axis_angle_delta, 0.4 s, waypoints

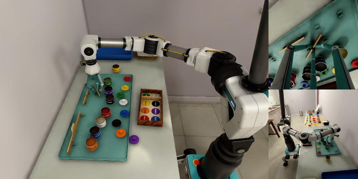R 739 -313 19, 0 0 -100, -88 -48 0, 9, tips 0 -10 200, 10 6 199, -10 6 200. Base. Camera 482 488 753, 2 -74 -67, -100 -3 0

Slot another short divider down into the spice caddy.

position: 0.0 0.0 0.0; rotation: 0.31 0.17 0.94 0.9; gripper: 0.4; thumb: 0.0 0.0 -0.1; index: 0.0 0.0 0.0; middle: 0.8 -0.4 -0.1
base: 0.0 0.0 0.0
